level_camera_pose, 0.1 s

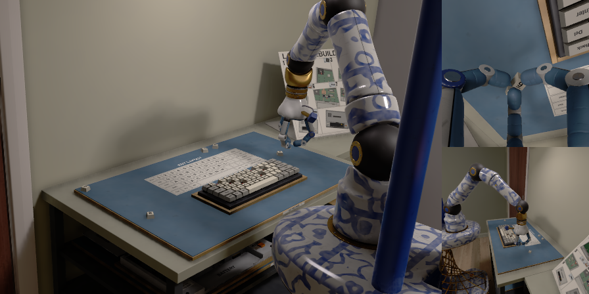R 233 570 1531, 0 100 1, -100 0 8, 15, tips 0 -15 132, 15 7 133, -14 7 133. Base. Camera 635, 2 36 93, 100 -6 0
R558642633500600501400500508015t500500500i500500500m500500500 B500500500

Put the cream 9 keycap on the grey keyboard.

R553642626500600501413500549000i497500498m504500498
